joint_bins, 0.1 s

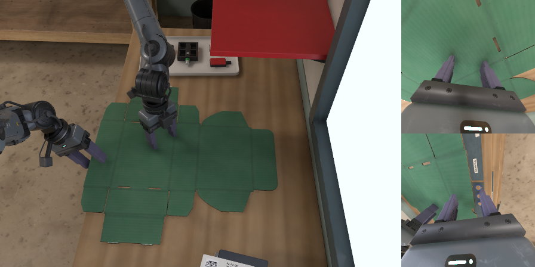R joints 18 24 -124 80 46 -54 -14, 159 -106 9, 49 6 -87, -86 -10 -50, 51. L joints 23 8 -71 59 -34 -50 60, 334 -1 16, 7 -6 -100, 62 78 0, 60. Torso joints 743. Base. Camera 568 -713 937, -11 63 -77, 99 17 0

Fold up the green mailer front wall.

131 131 129 134 128 126 125 138 128 128 128 128 128 128 128 163 128 128 128 128
